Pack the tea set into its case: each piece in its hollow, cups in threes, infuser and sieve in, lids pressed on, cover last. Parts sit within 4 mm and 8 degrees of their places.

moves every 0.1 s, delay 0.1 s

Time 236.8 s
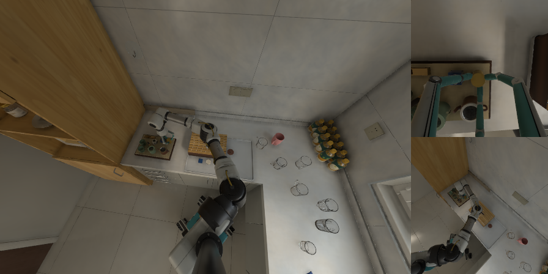C559 R423751392506599508577500437029t500474699i517510699m486510699e505676362 E454559

R501494499
R501493499i469479485m527481487
R500493499
hold
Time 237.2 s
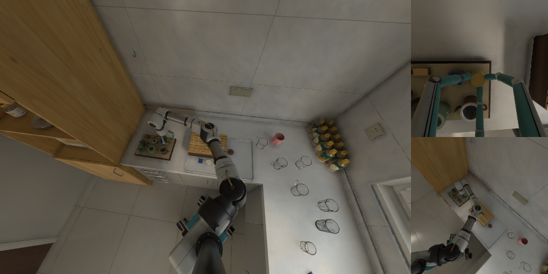C559 R424750392507599508577500437029t500474699i517510699m485509699e505676362 E454559

hold
hold
R501498498
hold
hold
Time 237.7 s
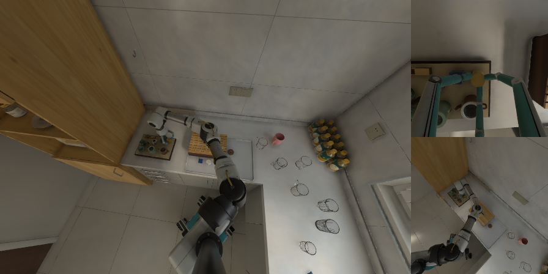C559 R424749392507599508577500437029t500474699i517510699m485509699e505676362 E454559

hold
R500502499
R500505499
R500506499
hold
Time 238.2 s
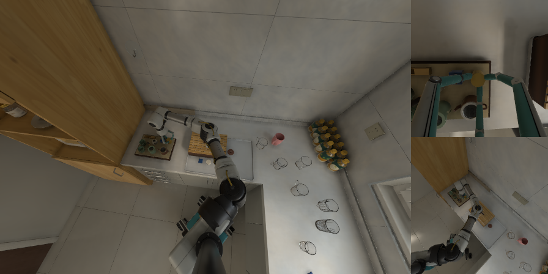C559 R424750392507599508577500437029t500474699i517510699m485509699e505676362 E454559

hold
hold
Rt500512497i484489494m514490495
Rt500499500i500500501m500500501
Ri501500500m499500500
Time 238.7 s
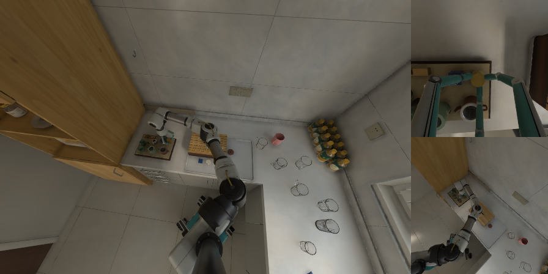C559 R424751392507599508577500437030t500473699i517510699m485509699e505676362 E454559

Rt500499500i501501500m499501500
Rt500498500i501501499m499500499
Rt500498500i502501500m498501500
Rt500495500i508504500m491505500
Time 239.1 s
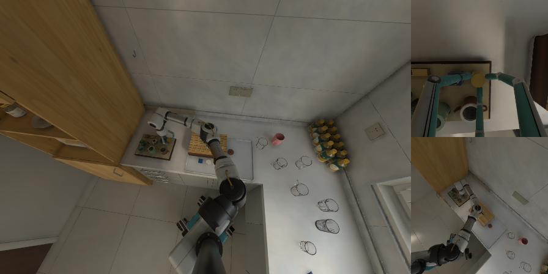C559 R424751392507599508577499437035t500471699i519512699m482511699e505676362 E454559

Ri507504500
R500498498t500499500m494503500
Rt500502500
R501491498t500503500
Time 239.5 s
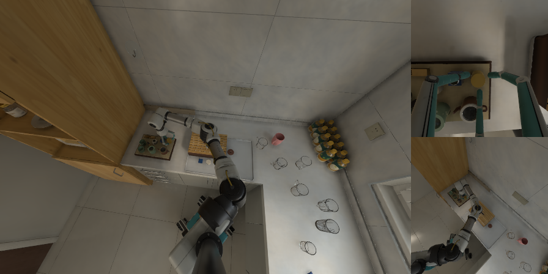C559 R424751392507599508577500437049t500467699i526515699m474515699e505676362 E454559

R503479498
R513468496500501500500
R530463494499503501500
R548466491499506501500
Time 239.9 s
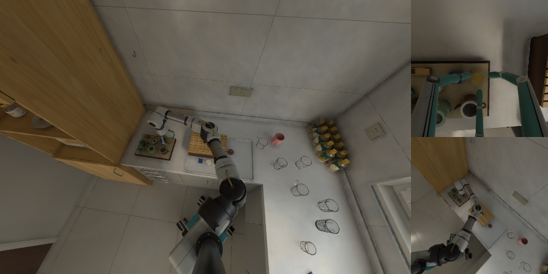C559 R426745391507599508577500436048t500470699i527516699m474515699e509674363 E454559

R561474490499507501500
R568484488499508501500
R571491487498508501500
R572495486498508500500
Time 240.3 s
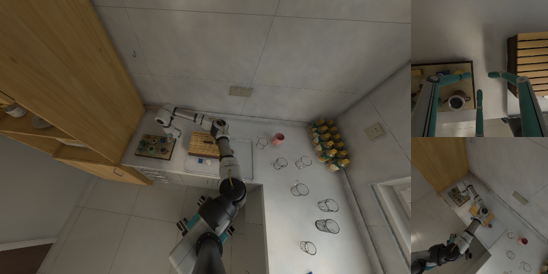C559 R444738389505600507572501431048t500470699i527516699m474515699e530672366 E454559

R572496486498508500500
R572496486498508500500
R572497487498508500500
R572497487498508501500
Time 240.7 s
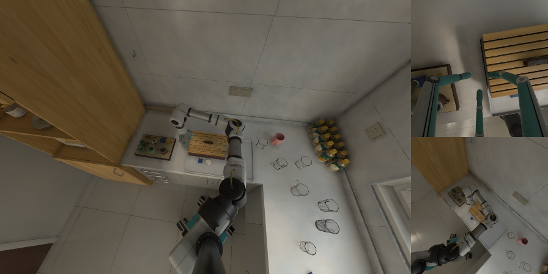C559 R466737384505600505566500425048t500470699i527516699m474515699e553670363 E454559

R572497487499508501500
R572497487499508501500
R572497486499508501500
R572497486498508501500
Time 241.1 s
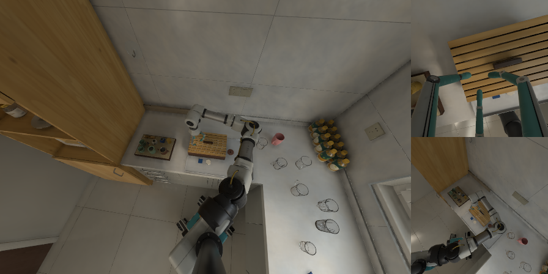C559 R489737381504600504559501419048t500470699i527516699m474515699e575664355 E454559

R572497487498508501500
R572497487499507501500
R572496487499507501500
R572497486499508501500e551463448
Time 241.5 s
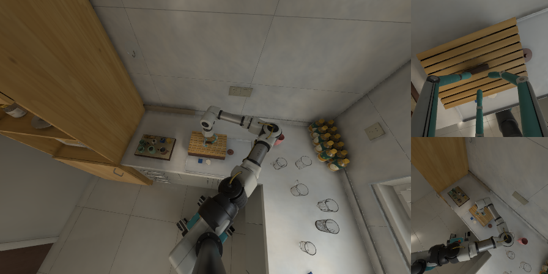C559 R511736377502600502552501415048t500470699i527516699m474515699e594653342 E454559

R572498486499508501500e545464446
R571501487499508501500
R571507487499508501500
R566517488499508501500
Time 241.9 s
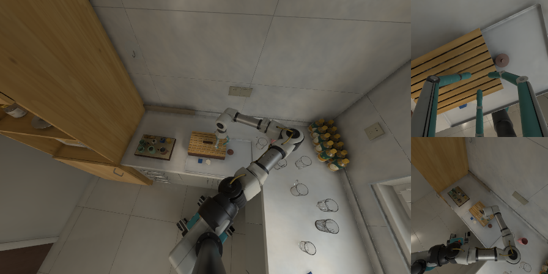C559 R533737374502600501545500411048t500470699i527516699m474515699e607642325 E454559

R558530489499508501500
R544538491500507501500
R528539494500505501500
R515531496e501505500
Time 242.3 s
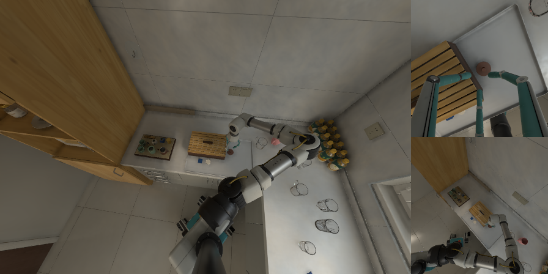C559 R550746371500600500537500407048t500470699i527516699m474515699e611636316 E454559

hold
hold
hold
R499500499
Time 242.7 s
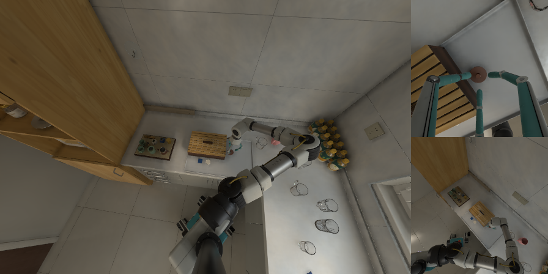C559 R553752370500600500536500407048t500470699i527516699m474515699e612638317 E454559

hold
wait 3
R499498499
R498499499
hold
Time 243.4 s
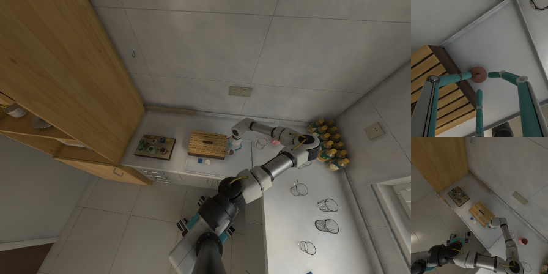C559 R553753370500600500536500407048t500470699i527516699m474515699e611638317 E454559

R499499499
hold
hold
R499510499t500504500i496497500m504498500
R499520500t500509500
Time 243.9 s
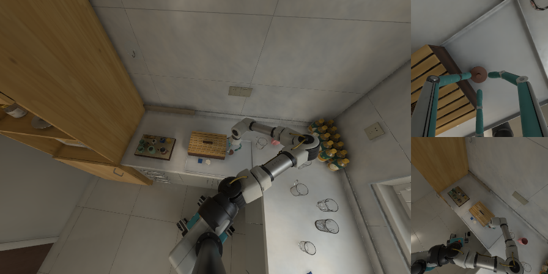C559 R553753371500600500536500407046t500471699i526515699m475515699e611638317 E454559

R499526500t500504500i496498500m504498500
R500524500t500504500i496498500m504498500
R500516499i496498500m503498500
Rt500503500i496498499m503498499
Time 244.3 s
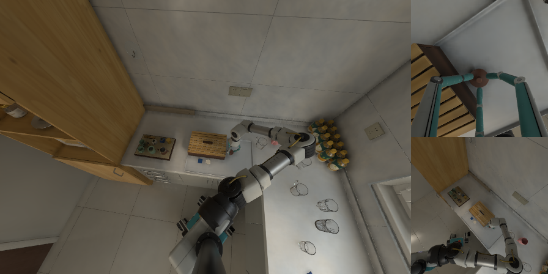C559 R553761371500600500536500407033t500478699i520512699m480512699e610640321 E454559

Rt500500501i499499500m501499500
Rt500502499i497498499m503498499
Rt500506498i492495498m508495498
Rt500500501i500500501m500500501
